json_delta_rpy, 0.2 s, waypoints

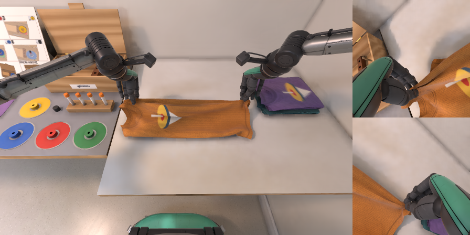R 531 -252 85, -22 0 -98, 98 0 -22, 0, tips 15 44 124, 22 52 126, 4 50 126, -12 47 122, -28 49 110. L 524 150 86, -21 0 -98, -98 0 21, 2, tips 13 -35 125, 21 -53 126, 4 -51 126, -13 -47 122, -27 -49 109. Base. Head 0 45. Camera 139 0 477, 61 0 -79, 0 -100 0

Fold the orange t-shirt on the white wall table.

{"right": {"position": {"x": 6.8, "y": 0.5, "z": -8.9}, "rotation": {"roll": 0.1, "pitch": 0.7, "yaw": 0.0}, "thumb": {"thumb_x": 4.4, "thumb_y": 33.6, "thumb_z": -20.6}, "index": {"index_x": -3.5, "index_y": -21.2, "index_z": -10.3}, "middle": {"middle_x": 0.4, "middle_y": -11.8, "middle_z": -7.0}, "ring": {"ring_x": 0.0, "ring_y": -0.1, "ring_z": 0.0}, "little": {"little_x": -0.4, "little_y": 0.8, "little_z": 0.0}}, "left": {"position": {"x": 8.0, "y": 0.0, "z": -8.0}, "rotation": {"roll": 0.0, "pitch": 0.9, "yaw": 0.0}, "grip": 0.00, "thumb": {"thumb_x": 3.1, "thumb_y": -20.7, "thumb_z": -8.0}, "index": {"index_x": -0.6, "index_y": 9.7, "index_z": -4.2}, "middle": {"middle_x": 0.8, "middle_y": 6.3, "middle_z": -3.6}, "ring": {"ring_x": 0.2, "ring_y": 0.4, "ring_z": -0.4}, "little": {"little_x": 0.1, "little_y": -0.7, "little_z": 0.0}}, "base": {"forward": -0.1, "left": -0.2, "turn_left": 0.0}, "head": {"pan": -0.1, "tilt": -0.1}}
